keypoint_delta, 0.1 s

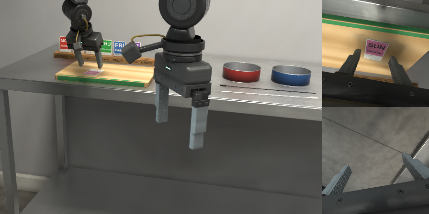R 40 267 635, 0 100 0, -45 0 89, 110. L -229 344 1363, 11 90 42, -97 0 26, 61. Base. Camera 400, 1 34 94, 100 -4 0

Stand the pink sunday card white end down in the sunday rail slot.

R500500500 L499506500 B500500500
